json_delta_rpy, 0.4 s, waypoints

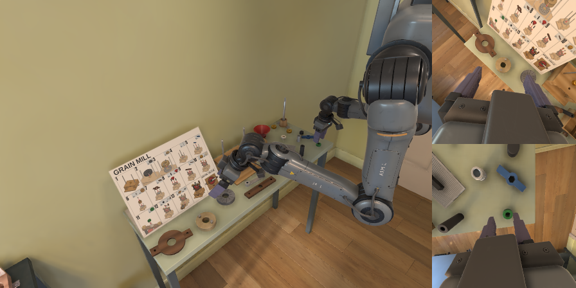R 277 -326 52, 11 -3 -99, -30 -96 0, 40. L 455 356 245, 55 17 -82, 27 -96 -2, 94. Base. Camera 52 892 908, 48 -65 -59, -84 -53 -9

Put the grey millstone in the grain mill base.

{"right": {"position": {"x": 112.3, "y": 38.7, "z": 65.8}, "rotation": {"roll": -2.1, "pitch": -8.0, "yaw": 9.6}}, "left": {"position": {"x": 41.4, "y": -82.6, "z": -113.0}, "rotation": {"roll": -5.7, "pitch": 20.8, "yaw": -9.3}}}
